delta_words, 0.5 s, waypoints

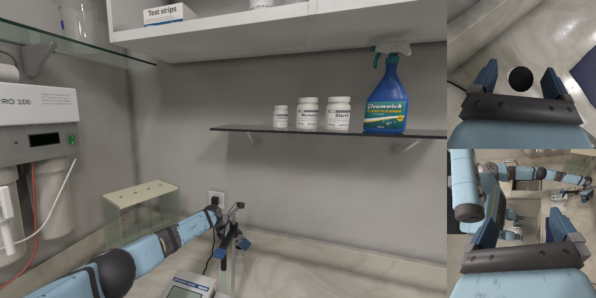R 281 -111 117, -83 53 17, 18 -2 98, 94. L 70 512 779, 65 72 25, 36 0 -93, 80. Camera 650, 0 18 98, 100 0 0

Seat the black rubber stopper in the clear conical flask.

R right 0 L left 69 up 57 near 28 tipaway 0
